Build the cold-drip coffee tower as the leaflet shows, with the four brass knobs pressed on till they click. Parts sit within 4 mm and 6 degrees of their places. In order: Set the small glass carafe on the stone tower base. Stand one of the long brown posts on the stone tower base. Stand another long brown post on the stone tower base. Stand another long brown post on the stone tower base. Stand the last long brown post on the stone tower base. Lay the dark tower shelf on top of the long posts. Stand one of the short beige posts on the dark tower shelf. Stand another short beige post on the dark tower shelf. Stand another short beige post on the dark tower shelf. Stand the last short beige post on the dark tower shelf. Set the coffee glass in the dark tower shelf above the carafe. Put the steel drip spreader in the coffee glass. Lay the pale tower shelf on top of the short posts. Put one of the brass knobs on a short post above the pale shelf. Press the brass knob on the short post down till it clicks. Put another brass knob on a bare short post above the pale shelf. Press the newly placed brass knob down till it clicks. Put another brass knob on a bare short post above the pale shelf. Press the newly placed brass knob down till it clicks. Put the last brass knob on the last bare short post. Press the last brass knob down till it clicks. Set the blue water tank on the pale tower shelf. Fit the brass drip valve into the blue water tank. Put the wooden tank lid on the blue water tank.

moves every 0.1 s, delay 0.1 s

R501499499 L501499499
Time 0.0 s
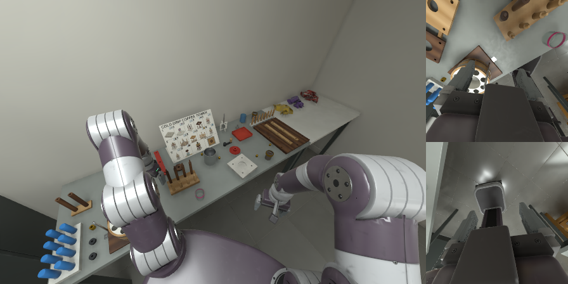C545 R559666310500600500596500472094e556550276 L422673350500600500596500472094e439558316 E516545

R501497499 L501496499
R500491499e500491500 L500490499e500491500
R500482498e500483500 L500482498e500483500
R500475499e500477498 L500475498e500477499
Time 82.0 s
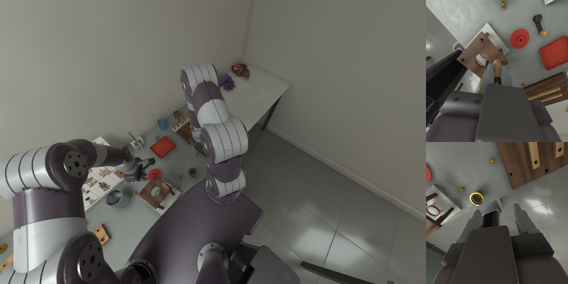C558 R482683350499600500583501556070e490561331 L414678308499600499492501600017e426563271 E452558

L510510510
L504509503
hold
hold
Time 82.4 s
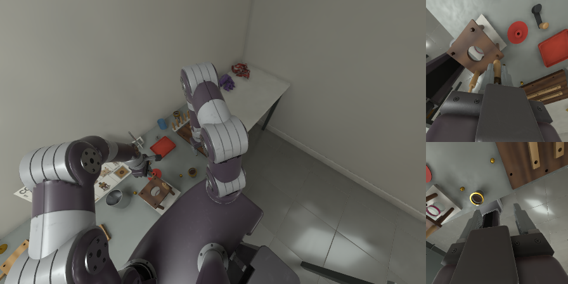C558 R482683350499600500583501556070e490561331 L418681312499600500492500600017e429566275 E452558

hold
hold
L500507499
L499513499
L499515498
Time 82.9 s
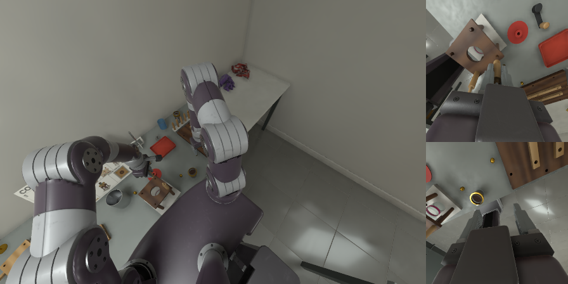C558 R482683350499600500583501556070e490561331 L418683313499600499492500600017e428567276 E452558

L499512499
L500509499
L500507498
L500506498
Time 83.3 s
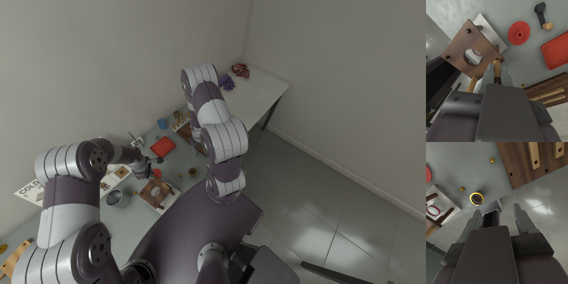C558 R482683350499600500583501556070e490561331 L418688312499600500492500600017e428571278 E452558

L500507499
L500509499
L500510498
L500506498
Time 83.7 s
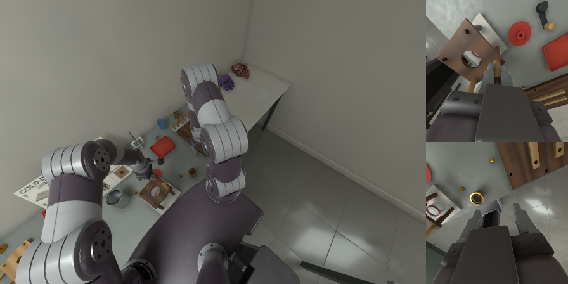C558 R482683350499600500583501556070e490561331 L418692313499600500492500600017e427574279 E452558

hold
hold
L500501499500500500513
hold
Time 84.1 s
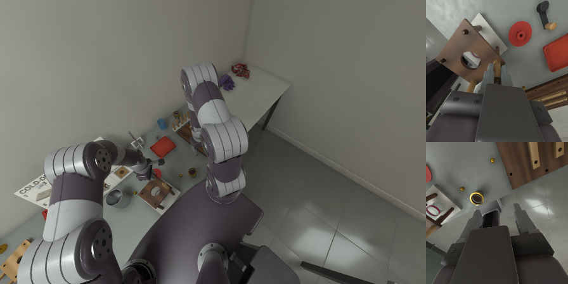C558 R482683350499600500583501556070e490561331 L417692313499600500492500600017e427575280 E452558

hold
hold
L501492498
L501480498
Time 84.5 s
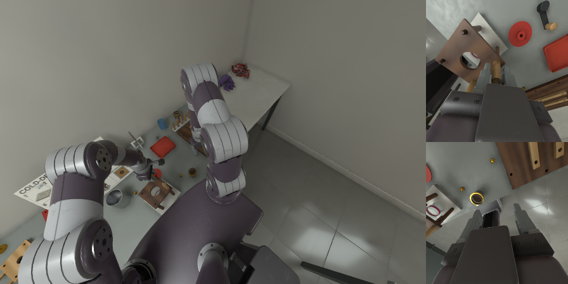C558 R482683350499600500583501556070e490561331 L418693312499600499492500600030e427575280 E452558

L500468499
L500460499
L498460497
L496467494
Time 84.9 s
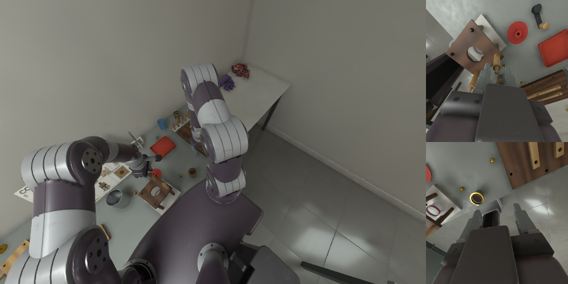C558 R482683350499600500583501556070e490561331 L418679312499600500492500600030e428567275 E452558

L489479487
L480489478
L472498469500499500503
L466504462
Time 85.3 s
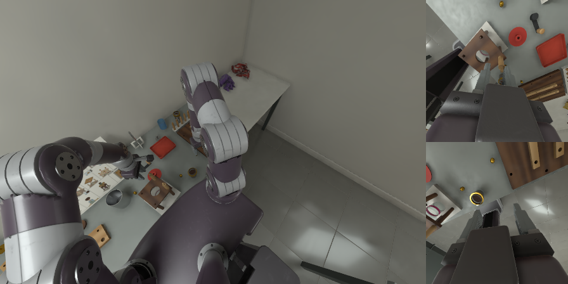C558 R482683350499600500583501556070e490561331 L412672306499600500492500600030e427559269 E452558

L463509458
L463511458
L463513458
L463513458
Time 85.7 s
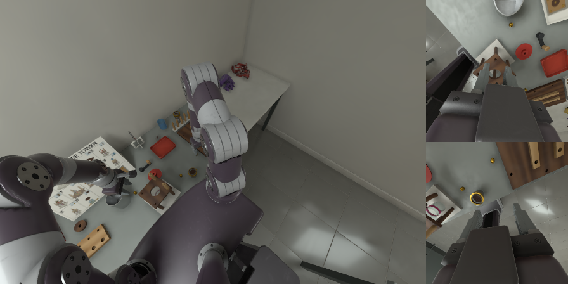C558 R482683350499600500583501556070e490561331 L397676290500600500491500600033e417558262 E452558

L463514458499500501503
L463515458
L463517458
L463517459
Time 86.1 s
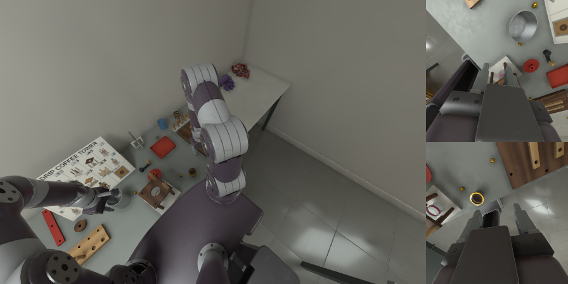C558 R482683350499600500583501556070e490561331 L382682273500600500491500600036e405561255 E452558

L464517459
L464518459
L464518459
L464519459500500500503
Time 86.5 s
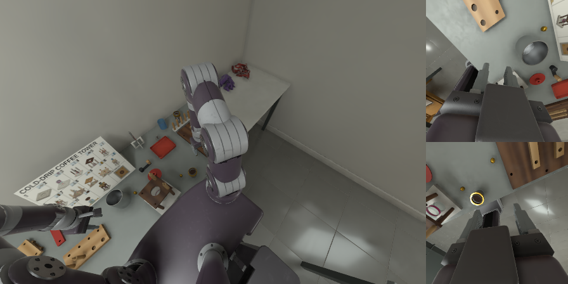C558 R482683350499600500583501556070e491561331 L367689257500600500491500600036e393567246 E452558

L464519459
L464520460
L464520460
L465521460
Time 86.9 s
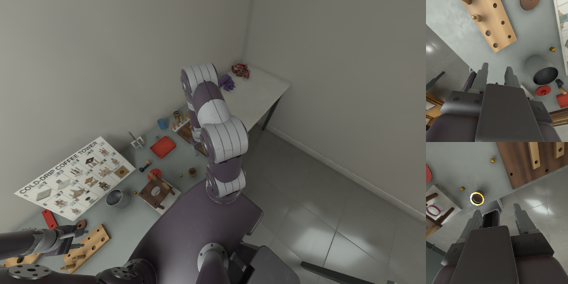C558 R482683350499600500583501556070e491561331 L353698241501600501491499600039e382576234 E452558

L467521462
L471521466
L476517472
L483513480
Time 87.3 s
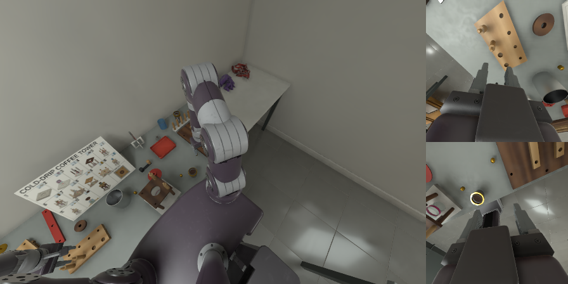C558 R482683350499600500583501556070e491561332 L340706226501600501491499600039e374588224 E452558

L490508488
L496504495
hold
hold
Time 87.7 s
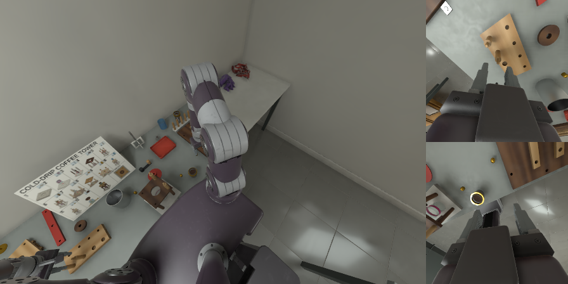C558 R482683350499600500583501556070e491561332 L335709222501600500491500600039e372593220 E452558

hold
hold
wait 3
L501509502500500501500
L500520503499500501500
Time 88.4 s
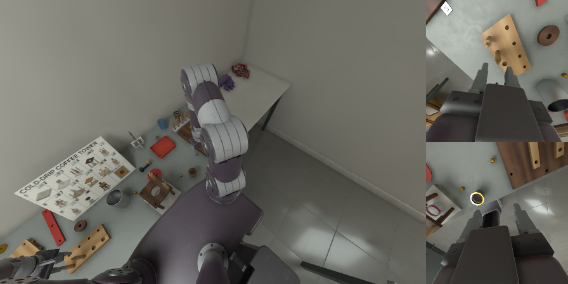C558 R482683350499600500583501556070e491561332 L335709222500600500491500600039e372593220 E452558

L500527502
L500527500
L501527499
L501526499
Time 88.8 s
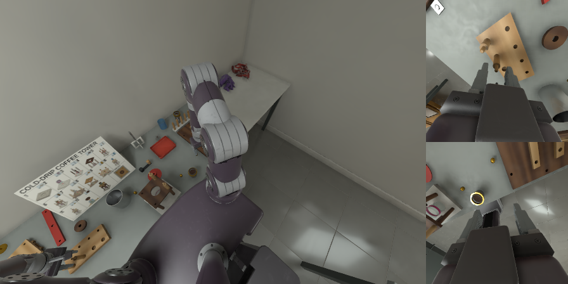C558 R482683350499600500583501556070e491561331 L335720223500600499491501600039e370602221 E452558

L501523500
L501518500
L501509500
L501502500
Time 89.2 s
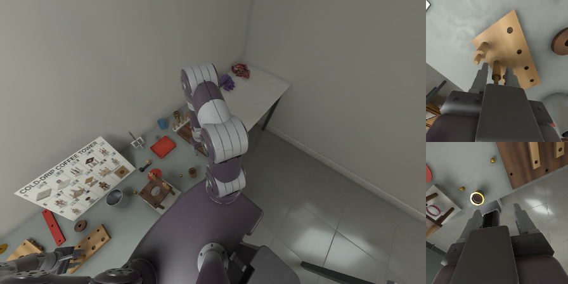C558 R482683350499600500583501556070e491561332 L335730223500600499491501600039e370612221 E452558

hold
L501499500500500500461
hold
hold
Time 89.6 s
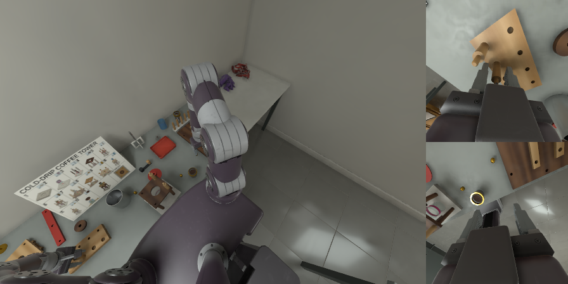C558 R482683350499600500583501556070e491561331 L335730223500600499491501600025e370613221 E452558

hold
L501497499
L501487500
L502477501
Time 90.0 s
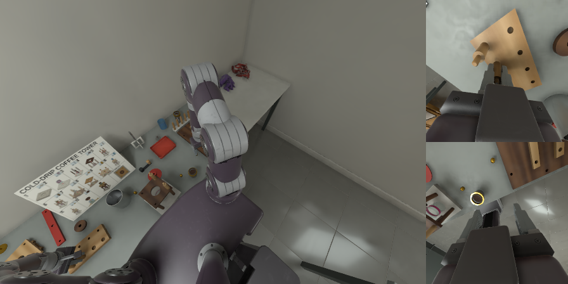C558 R482683350499600500583501556070e491561331 L335730223500600499491501600017e370613221 E452558

L507473504
L514474508
L524473515
L533472520
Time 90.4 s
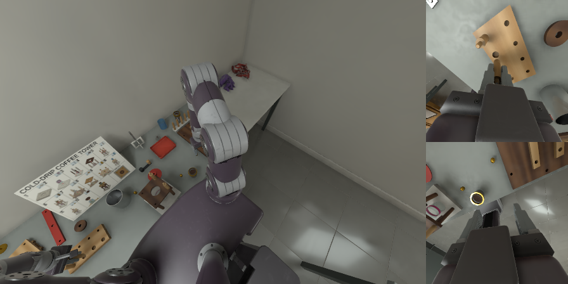C558 R482683350499600500583501556070e491561332 L339719225499600499491501600017e371602222 E452558

L539472523
L541472525
L541472525
L542473525
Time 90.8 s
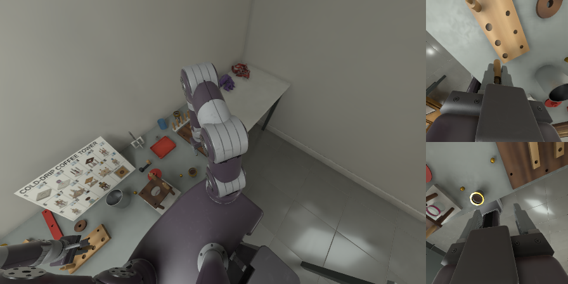C558 R482683350499600500583501556070e491561331 L354708235499600499491501600017e377587230 E452558

L542474526
L542475526
L543475526
L544476526
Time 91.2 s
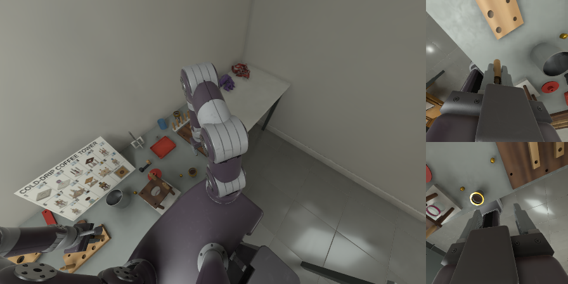C558 R482683350499600500583501556070e491561331 L371697246499600499491501600017e387574238 E452558

L544476527
L544477527
L544478527
L545480527
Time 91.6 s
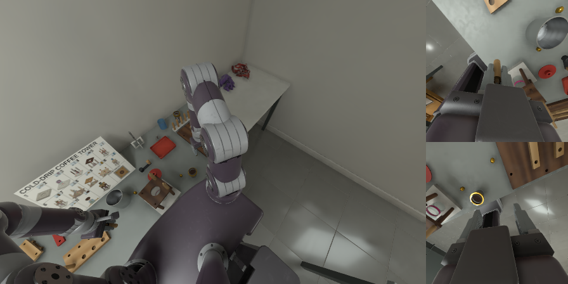C558 R482683350499600500583501556070e490561331 L388688257499600499491501600017e401564247 E452558

L545482527501500499500
L545483527
L546485528
L547488528
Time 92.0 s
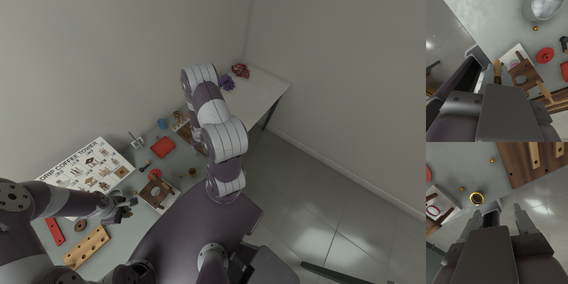C558 R482683350499600500583501556070e490561331 L406680268498600499491501600017e416557253 E452558

L544494526
L538500523
L527506516
L516509509
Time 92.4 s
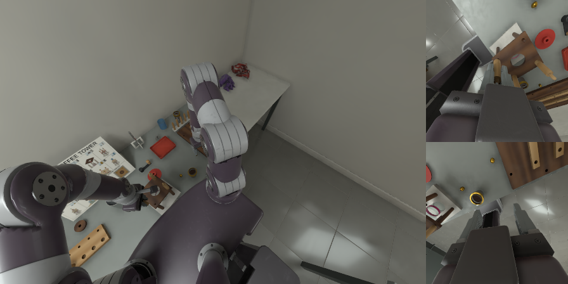C558 R482683350499600500583501556070e490561331 L422679278499600499491501600017e429555258 E452558

L507507503
L502503500
hold
hold
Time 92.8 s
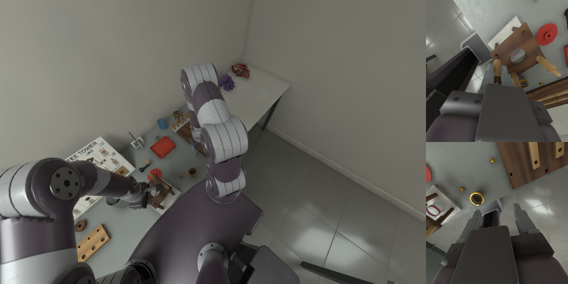C558 R482683350499600500583501556070e490561331 L425681280499600499491500600017e431557261 E452558

hold
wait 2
L499500498
hold
hold
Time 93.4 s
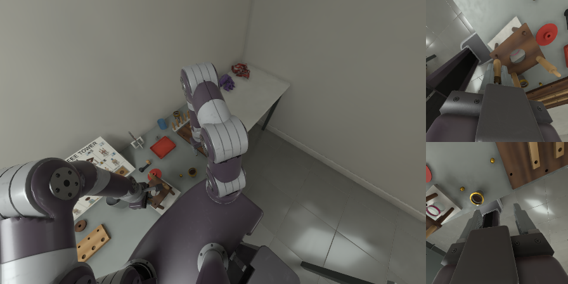C558 R482683350499600500583501556070e490561331 L425681280499600500491500600017e431557261 E452558

hold
L501506498
L501512497
L501513497
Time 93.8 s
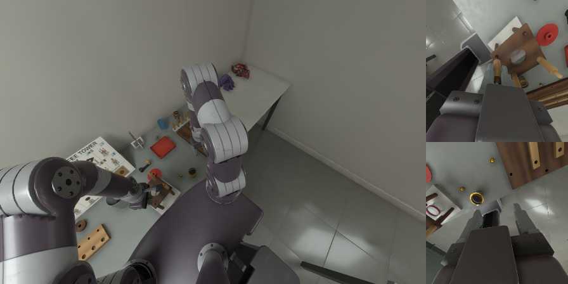C558 R482683350499600500583501556070e490561331 L425683280500600499491501600017e431558262 E452558

L501511498
L501509498
L501507498
L500507498
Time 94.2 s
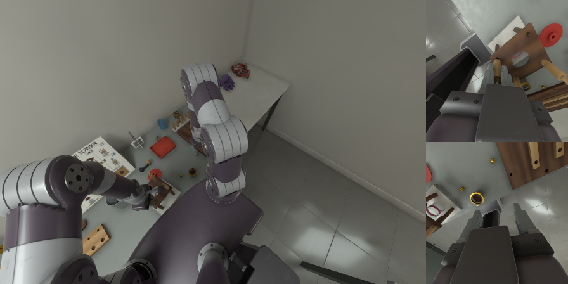C558 R482683350499600500583501556070e490561331 L425688279499600499491500600017e430562265 E452558

L500508498
L500509499
L500510499
hold
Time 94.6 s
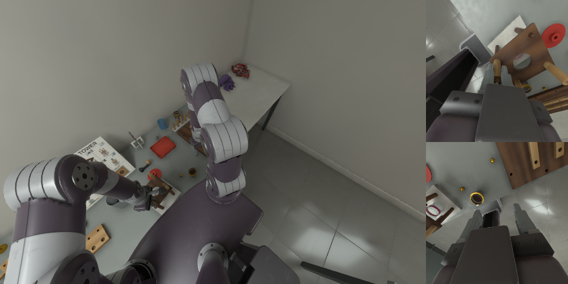C558 R482683350499600500583501556070e490561331 L425692279500600499491501600017e429566267 E452558

hold
hold
hold
hold
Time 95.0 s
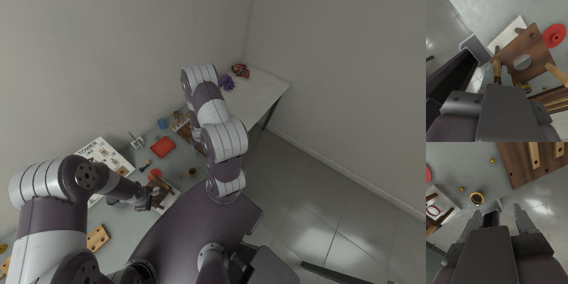C558 R482683350499600500583501556070e490561331 L425692279499600500491500600017e429567268 E452558

hold
hold
hold
hold
hold
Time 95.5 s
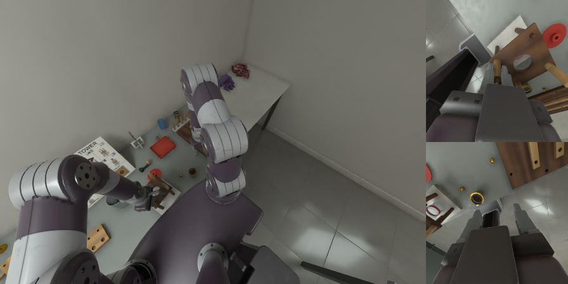C558 R482683350499600500583501556070e490561331 L425692279499600500491500600017e429567268 E452558

E503499
E516499
E540498
E572497
E603496
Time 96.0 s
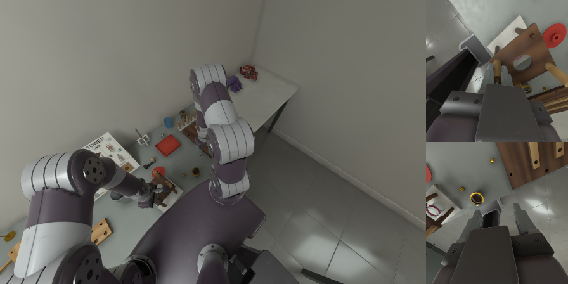C558 R492683351499600500588501548070e499561332 L430693286499600500500500600017e432567273 E457558

E630495
E650494
E662494
E664494
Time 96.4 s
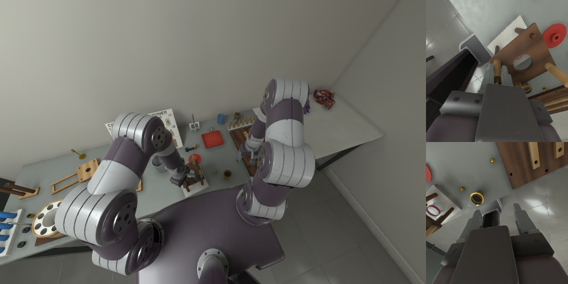C557 R554684338499600500600501496070e550561317 L467693313499600500551500586017e463567301 E488556

E656494
E640494
L499500499 E616495
E586497
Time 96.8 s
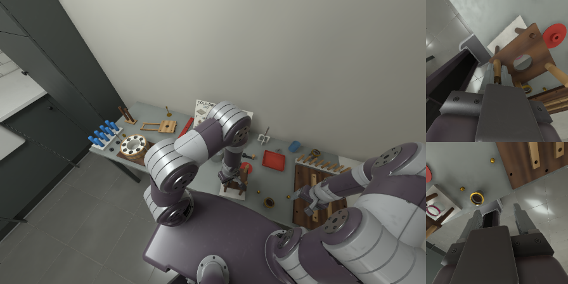C555 R607684283499600501578501437070e591562269 L523693316499600500593500538017e513568308 E525555

E551498
hold
hold
hold
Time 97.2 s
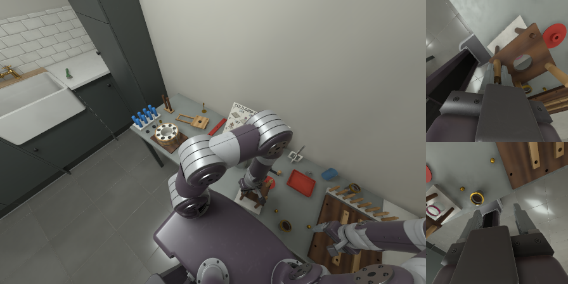C555 R616685256500600501561501421070e598562247 L541694308500600501599500516017e530568303 E538555

hold
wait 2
L498500499500500500513
hold
L499500500
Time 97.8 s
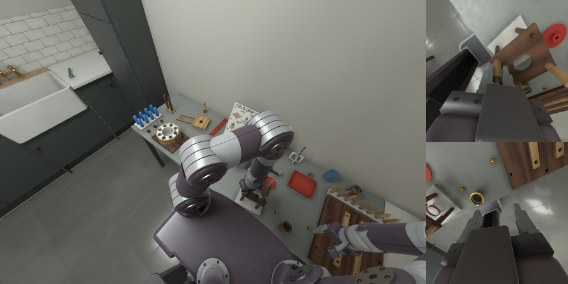C555 R616685256500600501561501421070e598562246 L542694307499600500599500515030e530568303 E539554

hold
L499498500
L499488499
L499475499
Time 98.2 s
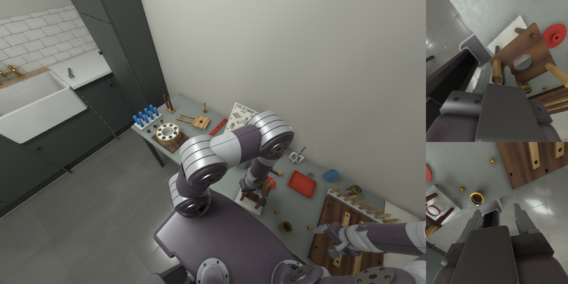C555 R616685256500600501561501421070e598562246 L542693308499600500599501515030e530568303 E539554

L499464500
L498460500
L496464503
L493472507
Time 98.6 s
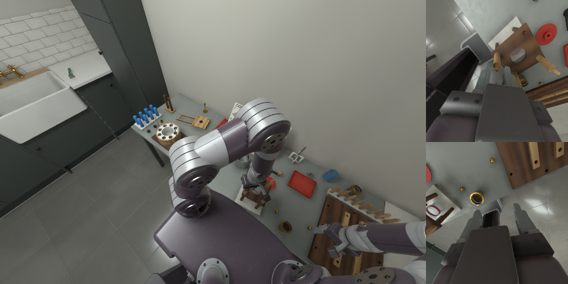C555 R616685256500600501561501421070e598562246 L542679308500600501599500515030e523557300 E539554

L487484517
L480494526500500500503
L472502535
L468506541
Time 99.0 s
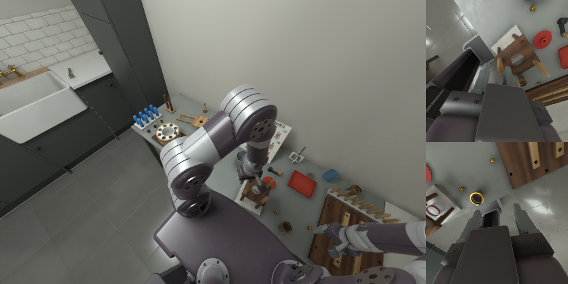C555 R616685256500600501561501421070e598562246 L536673316500600500599500515033e515551302 E539554

L466510544
L465512544501500501500
L465513543
L465514542501500501503
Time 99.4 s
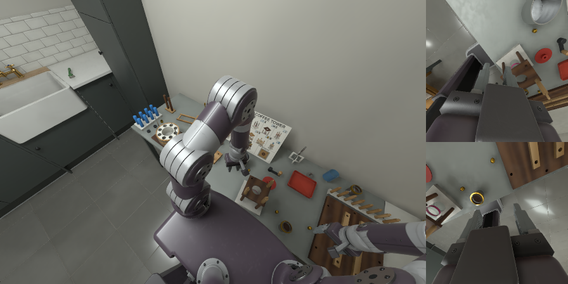C555 R616684256500600501561501421070e598562246 L523678333500600500599500515033e509554315 E539554

L465515543
L466516543
L466516542
L466517542
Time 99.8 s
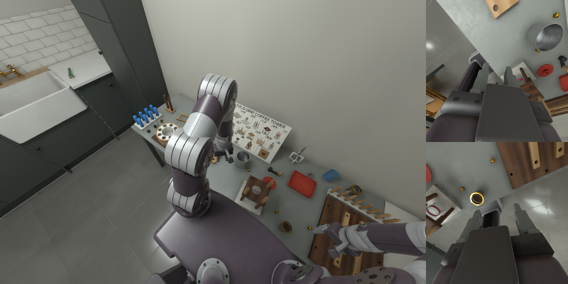C555 R616684256500600501561501421070e598562246 L509684350500600499599500515036e501560329 E539554

L466517542
L467518542501500501503
L467518541
L467519541
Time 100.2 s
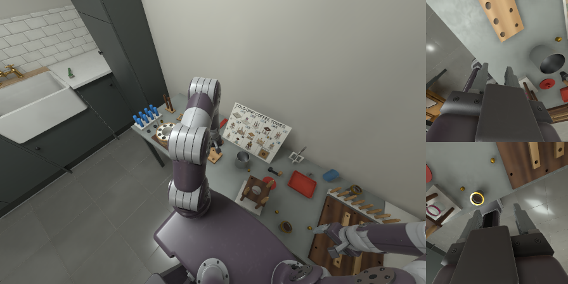C555 R616684256500600501561501421070e598562246 L496691368500600499599500515039e492568341 E539554

L467520541
L467520541
L468521540
L469521539
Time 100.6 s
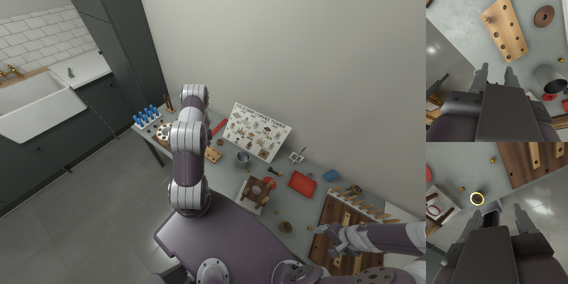C555 R616684255500600501561501421070e598562245 L483699385500600499599500515039e483580350 E539554

L472521536
L475519531
L481515523
L487511515
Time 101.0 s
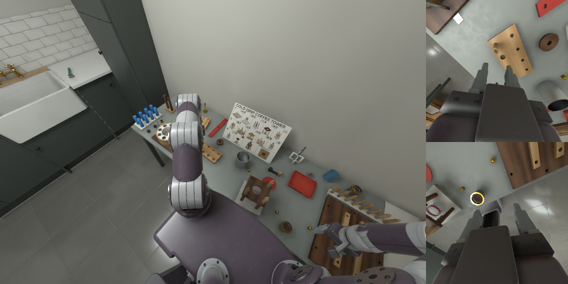C555 R616684255500600501561501421070e598562245 L472708399500600499599500515039e476594356 E539554

L493506507
hold
hold
hold
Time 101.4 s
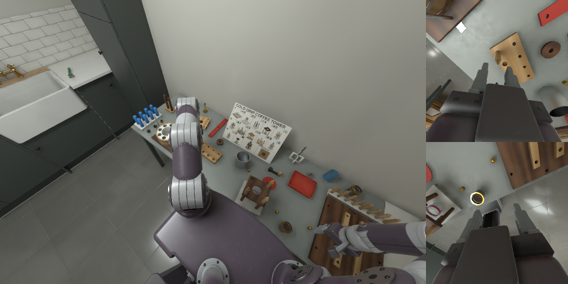C555 R616684255500600501561501421070e598562245 L470710402500600500599500515039e474599358 E539554

hold
hold
L501499499
hold
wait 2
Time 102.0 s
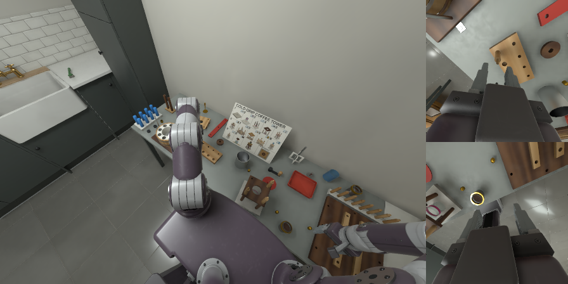C555 R616684255500600501561501421070e598562245 L470710402499600500599501515039e474599358 E539554

L501510499
L501521499
L501528499500500499500
L500527499
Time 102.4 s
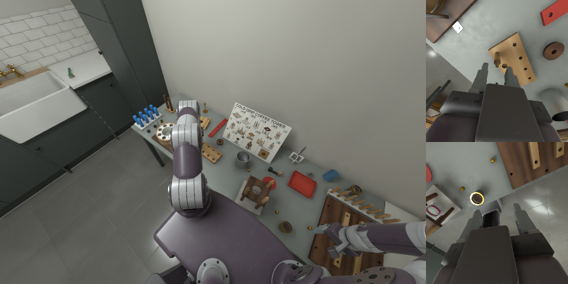C555 R616684255500600501561501421070e598562246 L470716402500600500599501515039e474603359 E539554

L500527499
L500526499501500500500
L500523499
L500519499
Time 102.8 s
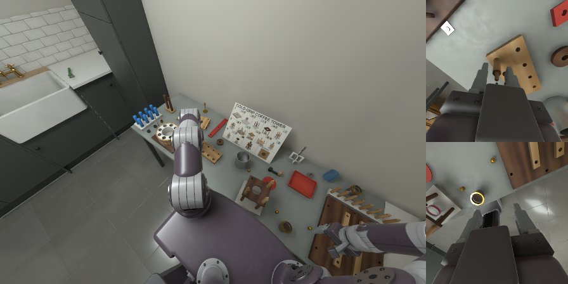C555 R616684255500600501561501421070e598562245 L470728402500600500599500515039e474614359 E539554

L500510499
hold
hold
L500499499501500500461
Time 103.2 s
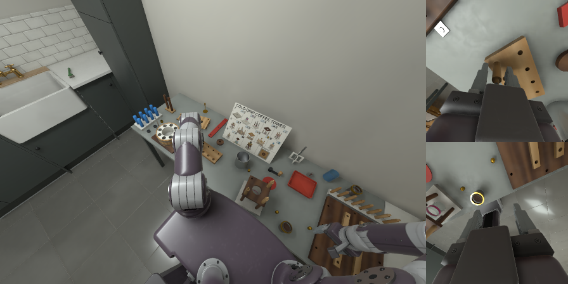C555 R616684255500600501561501421070e598562245 L470732402500600500599500515039e474620359 E539554

hold
L500499499500500500500
hold
L500497499
